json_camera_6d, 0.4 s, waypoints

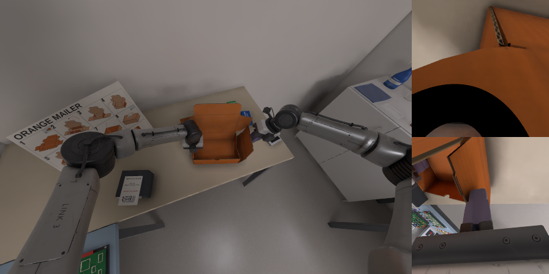R 215 4 627, -47 45 76, 88 21 42, 0. L -61 61 723, 0 50 87, 100 -2 1, 9. Base. Head -9 60. Camera 679, 0 -50 -87
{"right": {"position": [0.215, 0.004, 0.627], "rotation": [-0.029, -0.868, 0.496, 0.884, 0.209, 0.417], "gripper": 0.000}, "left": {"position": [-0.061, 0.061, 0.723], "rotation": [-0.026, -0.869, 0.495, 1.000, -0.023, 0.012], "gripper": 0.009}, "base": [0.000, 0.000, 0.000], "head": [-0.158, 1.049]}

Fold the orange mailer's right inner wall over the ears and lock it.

{"right": {"position": [0.192, 0.019, 0.649], "rotation": [-0.029, -0.868, 0.496, 0.884, 0.209, 0.417], "gripper": 0.050}, "left": {"position": [-0.060, 0.069, 0.728], "rotation": [-0.023, -0.866, 0.499, 1.000, -0.021, 0.010], "gripper": 0.000}, "base": [0.000, 0.000, 0.000], "head": [-0.158, 1.049]}
